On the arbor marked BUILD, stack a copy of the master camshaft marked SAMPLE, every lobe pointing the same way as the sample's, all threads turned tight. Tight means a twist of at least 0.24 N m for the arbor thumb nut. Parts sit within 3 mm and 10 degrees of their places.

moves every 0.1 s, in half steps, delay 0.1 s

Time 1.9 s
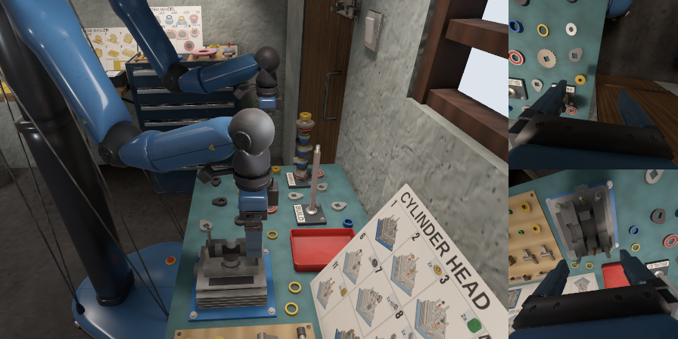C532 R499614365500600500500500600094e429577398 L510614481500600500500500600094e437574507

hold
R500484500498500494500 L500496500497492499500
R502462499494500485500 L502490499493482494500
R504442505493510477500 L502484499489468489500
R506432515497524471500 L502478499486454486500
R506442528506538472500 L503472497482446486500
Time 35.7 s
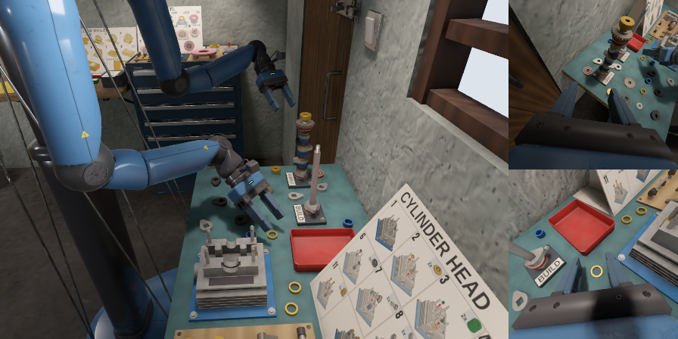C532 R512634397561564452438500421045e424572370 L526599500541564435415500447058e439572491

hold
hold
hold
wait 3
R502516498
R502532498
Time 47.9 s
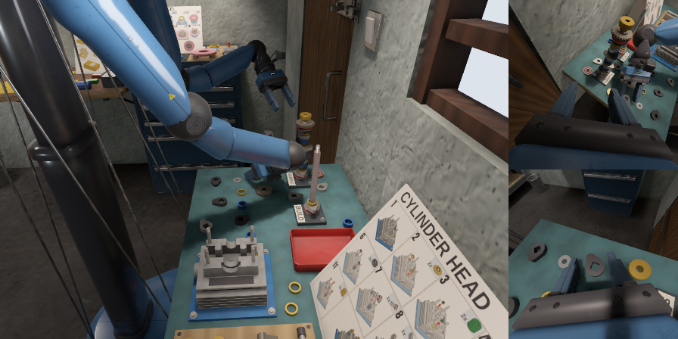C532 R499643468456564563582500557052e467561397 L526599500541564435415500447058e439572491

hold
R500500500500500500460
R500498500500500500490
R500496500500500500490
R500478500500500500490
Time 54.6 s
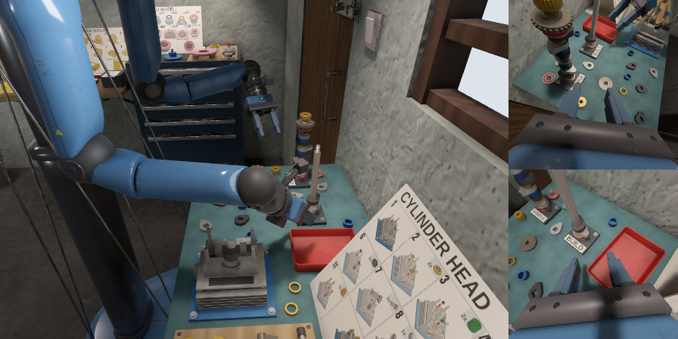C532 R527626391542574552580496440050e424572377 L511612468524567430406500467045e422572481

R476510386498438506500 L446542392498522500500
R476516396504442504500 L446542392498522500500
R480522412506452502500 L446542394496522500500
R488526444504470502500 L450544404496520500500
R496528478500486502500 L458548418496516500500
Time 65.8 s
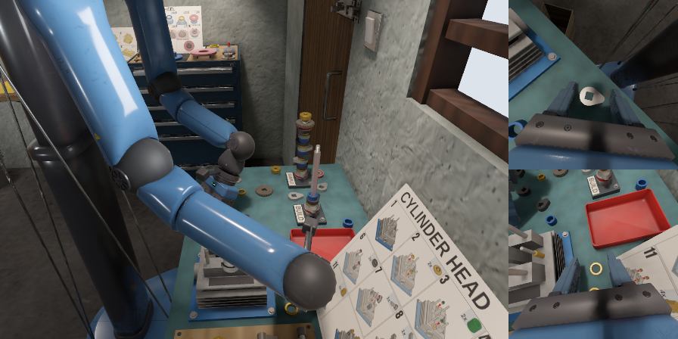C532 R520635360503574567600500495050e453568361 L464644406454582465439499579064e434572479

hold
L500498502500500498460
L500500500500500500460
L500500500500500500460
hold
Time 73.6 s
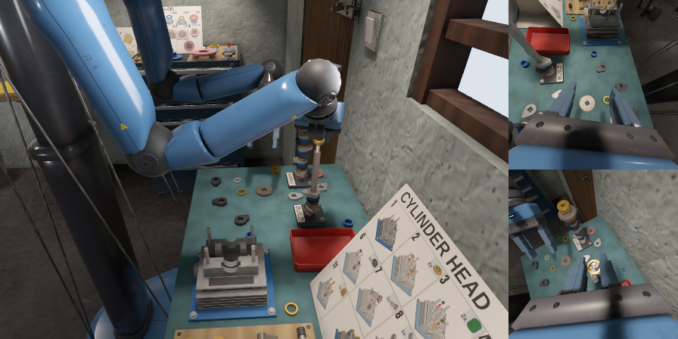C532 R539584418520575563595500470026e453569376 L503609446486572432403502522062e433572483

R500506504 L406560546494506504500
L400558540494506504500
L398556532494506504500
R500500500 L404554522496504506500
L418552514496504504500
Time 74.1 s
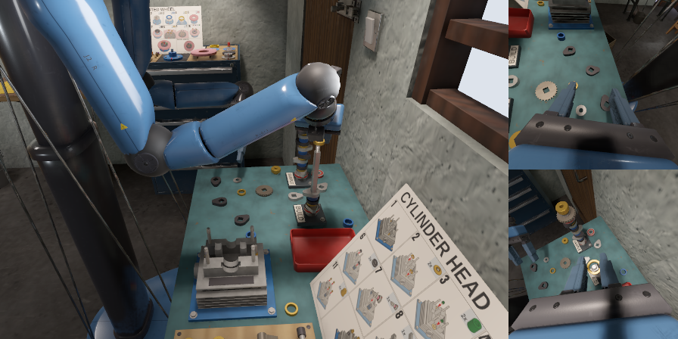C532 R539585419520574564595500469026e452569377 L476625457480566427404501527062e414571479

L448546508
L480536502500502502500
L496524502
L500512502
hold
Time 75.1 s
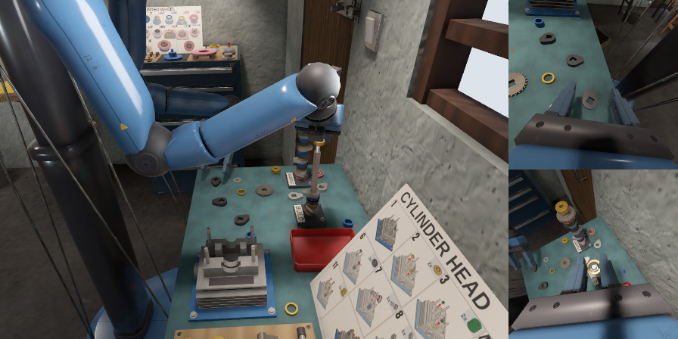C532 R539586419520574564595500469026e452569377 L467635459478564427404500529062e409570476

R498526504 L500536500
R500526502 L500532500
R500530500 L500520500
R498536500
R498550500
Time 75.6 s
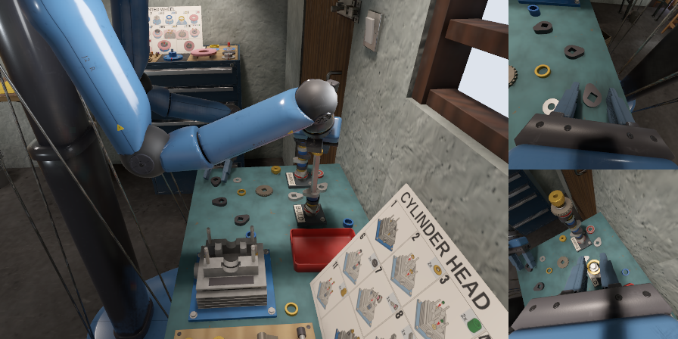C532 R539594419520574564595500470026e450570377 L467643458478564427404500529052e412571477

R500566500
R500576498
R500576498
R500570500
R500560500
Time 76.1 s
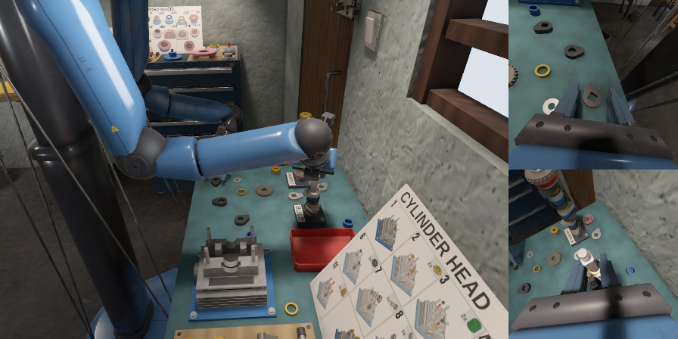C532 R539613419520574564595500470026e447570377 L467643458478564427404500529052e412571477

R500544500
R500528500
R498514500
hold
hold
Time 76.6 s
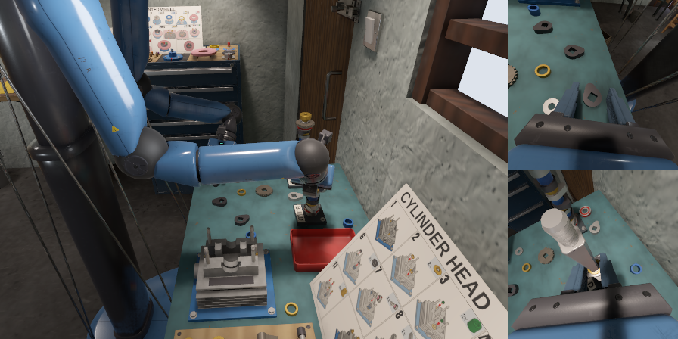C532 R539622419521574564595500469026e447570377 L467643458478564427404500529052e412571477

R500500500
R500500500500500500518 L500500500500500500460
L500500500500500500460
L500500500500500500460
L500500500500500500460
L500498500500500500465
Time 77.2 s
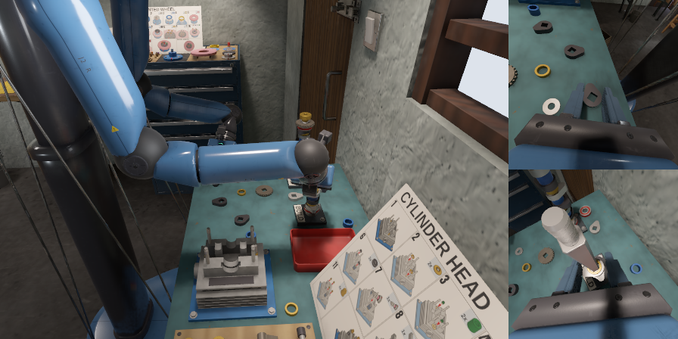C532 R539622419521574564595500469044e447570377 L467643458478564427404500529033e412571477

hold
R500496496 L500496500
R494488482 L500476500
R488478464 L506454500502498500500
R480472440 L532444498508496500500
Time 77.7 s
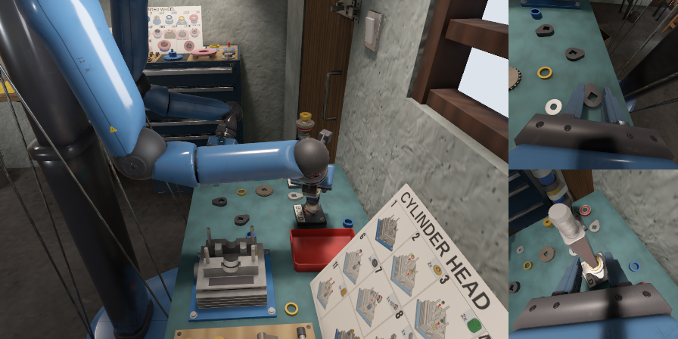C532 R538620417520574564595500469044e447571376 L467640459478565427404500529033e411570477

R472474420 L564440494516492500500
R468486404 L592444486520488498500
R468500398 L604450476518484496500
R470504402 L606448468516480494500
R470506412 L604442462512476492500
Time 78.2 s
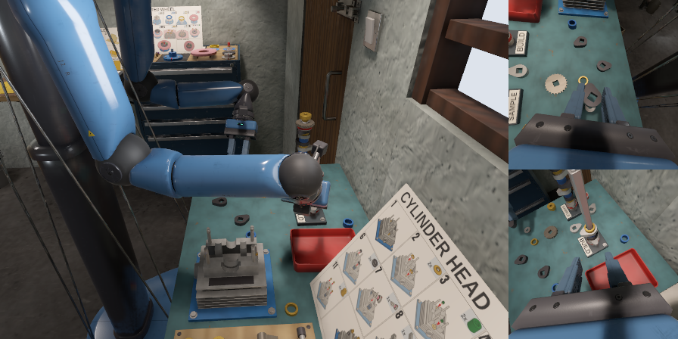C532 R530616393521574564595500469044e440572373 L488625455486576436402498518033e416571481

R476504432 L596436454508474490500
R484502454 L588432446502476490500
R492502476 L580426440498476490500
L572422436496476490500
R500500500 L564422430492478492500
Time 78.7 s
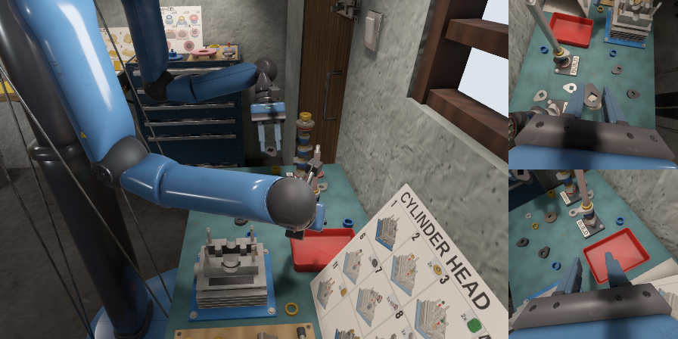C532 R526617379521574564595500469044e439572371 L513606440507579439400505495033e429572483

L558422424488478494500
L556418422484474496500
L558420426480472498500
L568438442478466500500
L572462460478462504500
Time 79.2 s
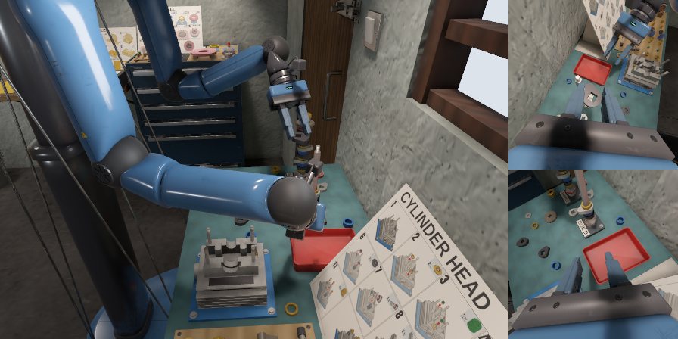C532 R526617379521574564595500469044e439572371 L530585420525570433405506471033e441571480

L552494480484472504500
L526518496492486502500
L508520502
L502510502
hold
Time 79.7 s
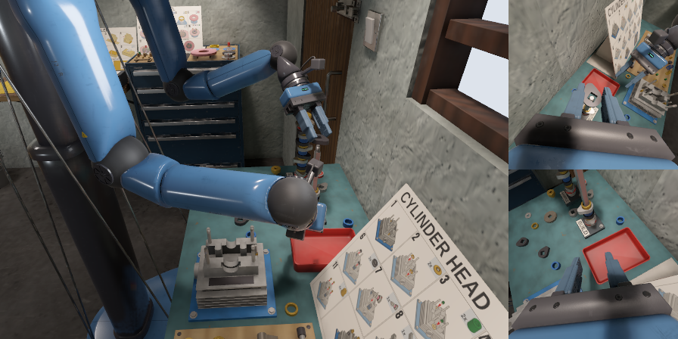C532 R526617379521574564595500469044e439572371 L539585416535564432411500454033e446571478

hold
L500502500
hold
hold
hold
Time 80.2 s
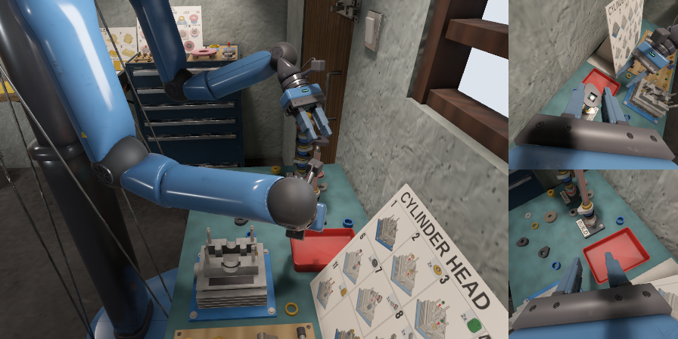C532 R526617379521574564595500469044e439572371 L539585416535564432411500454033e445571478

L500510498498496500500
L500520494500492500500
L500526496500494500500
L500532498
L500542500
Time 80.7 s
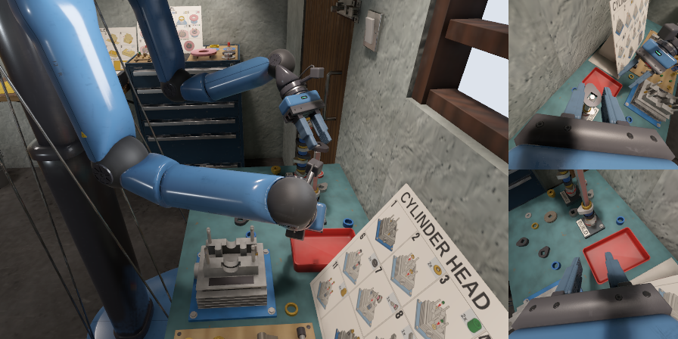C532 R526617379521574564595500469044e439572371 L539590415537564433413500451033e444571479

L498552502
L498566502
L498580502
L500582502
L498576502
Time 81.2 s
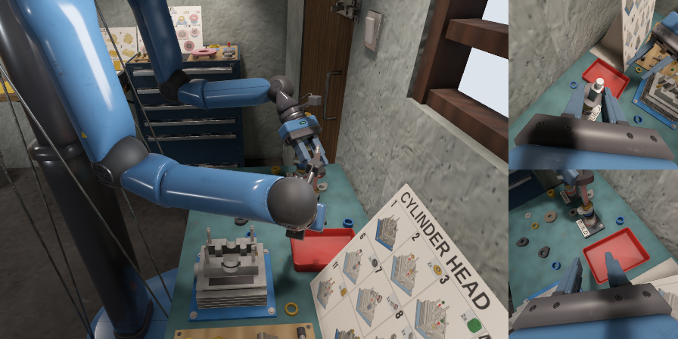C532 R526617379521574564595500469044e439572371 L539608415537564433413500451033e441571479

L498556502
L498536502
L498518502
hold
hold
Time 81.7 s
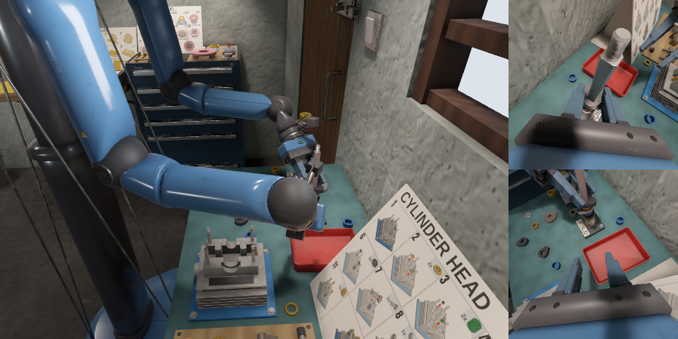C532 R526617379521574564595500469044e439572371 L539619415538564433413500451033e442571479

L498498502500500500518
hold
hold
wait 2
L500498500
R502500502 L500496500
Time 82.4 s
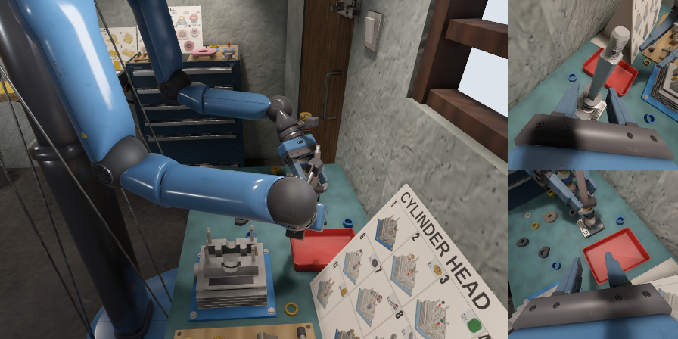C532 R526617379521574564595500469044e439572371 L539619415538564433413500451051e442571479

R516504512500502500500 L500476500
R532510526500504500500 L500452500
R552516540500506500500 L502426500
R566522552500510500500 L500404500
R576524562500512500500 L500390500
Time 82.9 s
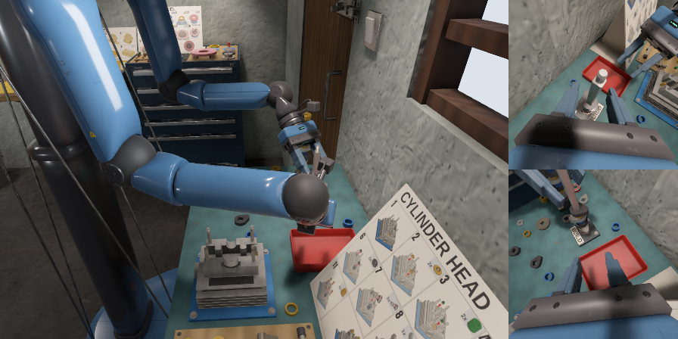C532 R535620386523574563594500466044e443571371 L539607415538564433413500451051e441571479

R582526566500512498500 L498388502
R586526566500512498500 L482394516
R584526564500512498500 L462406536
R572530558500510498500 L440426554
R554536546500508500500 L426444568
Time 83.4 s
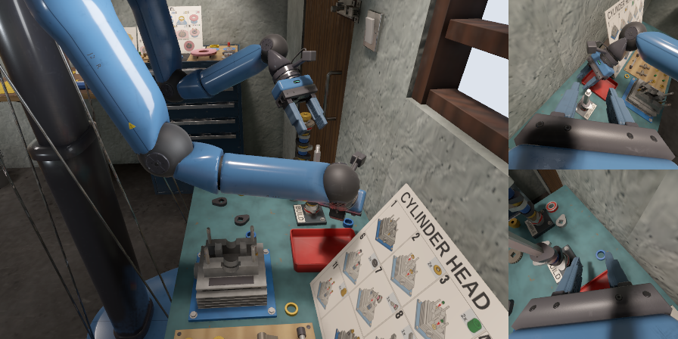C532 R557628404529574560590500456044e460567373 L533579421538564433413500451051e441571480

R532534526 L420452572
R512528510 L418452572
R502518500500502498500 L420454572
R502508498 L426464572
L460508574
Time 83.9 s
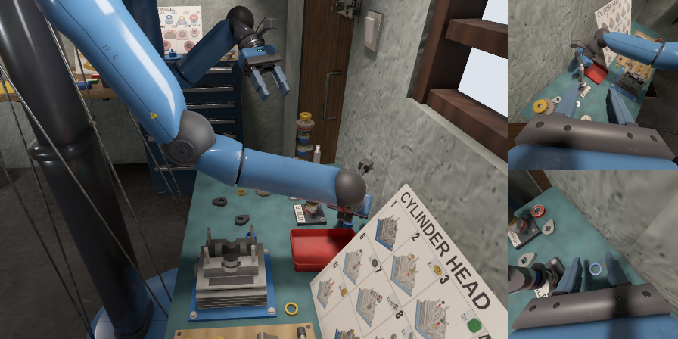C532 R563635409531574560589500454044e470563375 L512565441538564433413500451051e425572484

L498556572
L524584568
L534594562
L538596558
L538598558
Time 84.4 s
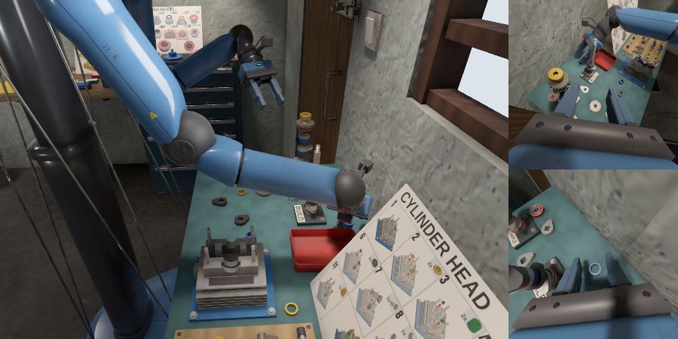C532 R563635409531574560589500454044e470563375 L514583459537564432413500451051e418572481

L538596560
L536594558
L534590556
L532582550
L524562538
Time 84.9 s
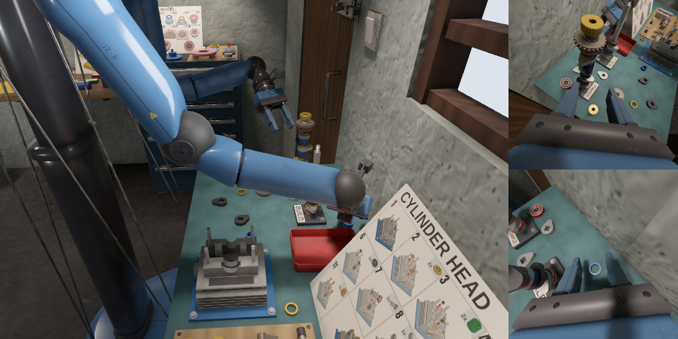C532 R563635409531574560589500454044e470563375 L524608475537563432413500452051e427572483

L516540526
L506520512
hold
hold
L500498500
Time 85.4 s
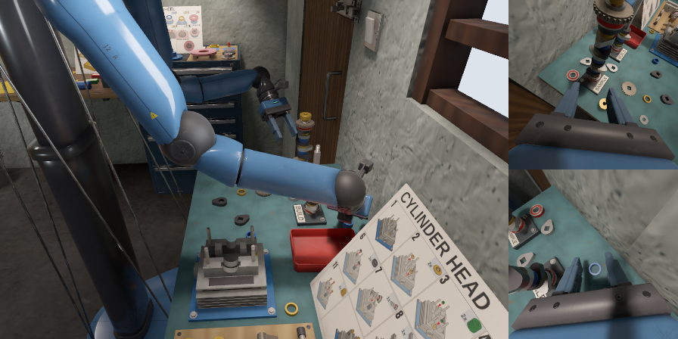C532 R563635409531574560589500454044e470563375 L527616479538564433413500451051e433572485

hold
hold
hold
L502500500
hold
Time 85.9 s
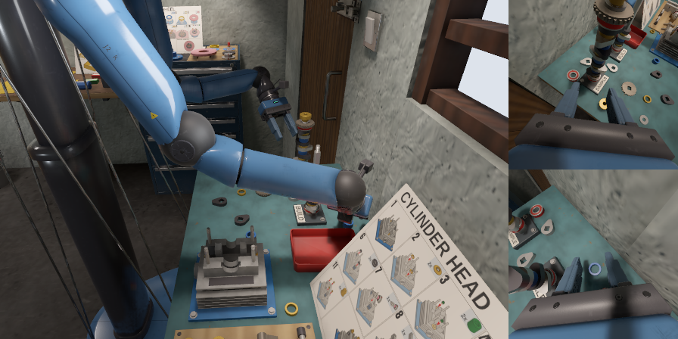C532 R563635409531574560589500454044e470563375 L527616479538564433413500451051e433572485

hold
hold
R498516500
R496532502
R496538502
R498532500498500500500
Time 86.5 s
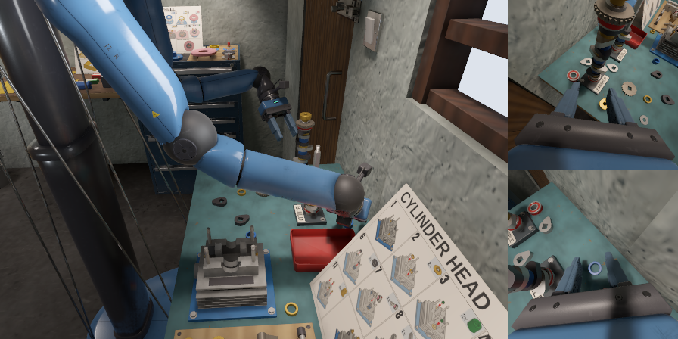C532 R563639409531574560589500454044e472562375 L527616479538564433413500451051e433572485

R500518498
hold
R500500500
hold
hold
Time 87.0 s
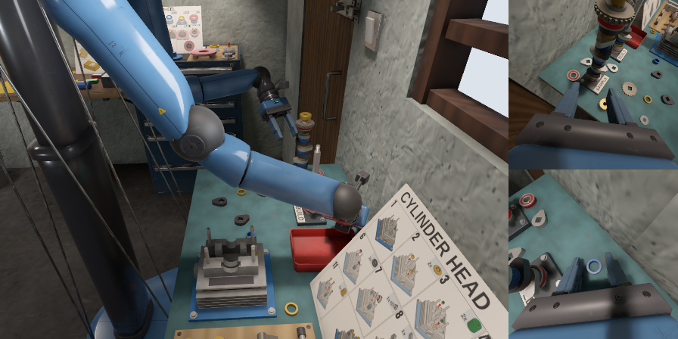C532 R562643409531574559589500454044e474560375 L527616479538564433413500451051e433572485

R500498500500500500460
R500500500500500500460
R498500500500500500460
R500498500500500500460
hold
hold
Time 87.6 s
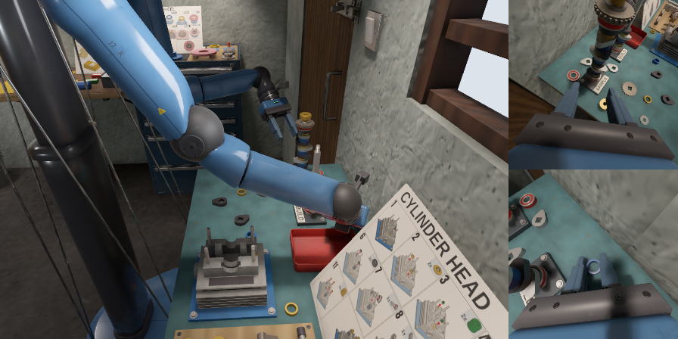C532 R562643409531574559589500454026e474560375 L527616479538564433413500451051e433572485

R500496500
R500476500
R498452502
R490424504500498500500
R484400506500496500500 L498498500
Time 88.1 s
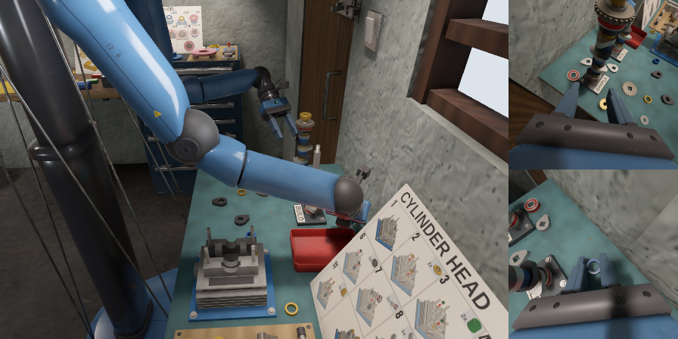C532 R563638409531575559589499453025e471562375 L527616479538564433413500451051e433572485

R478388510500492502500
R474384514502490502500
R472384514502490500500
R472382514500490500500
R466382514500488502500
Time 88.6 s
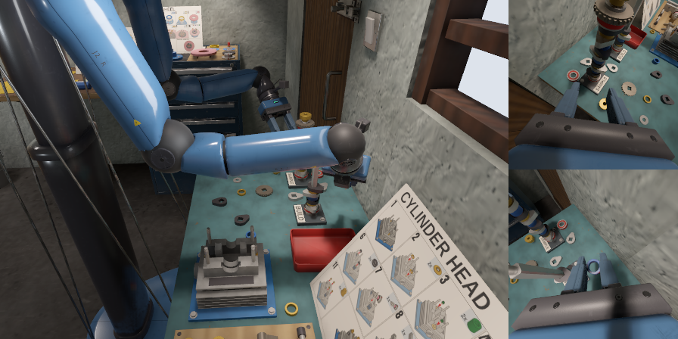C532 R557608411528575560591499459025e460567376 L527616479538564433413500451051e433572485

R460390518502486502500
R444416526502480500500
R432446530502476500500
R446482522502482502500
R470512512502490502500
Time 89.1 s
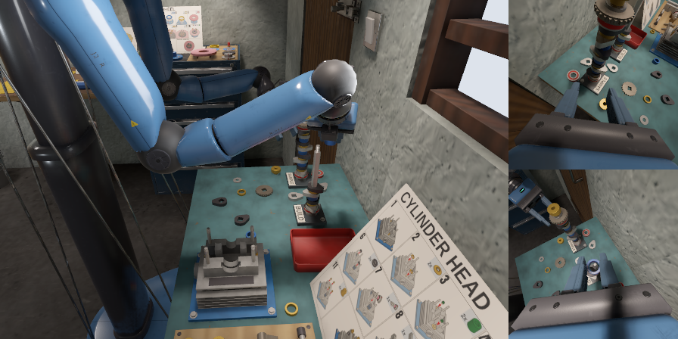C532 R543583417519575564596499473025e458568377 L527616479538564433413500451051e433572485

R488516506502494500500
R498508502
R500504500
hold
hold
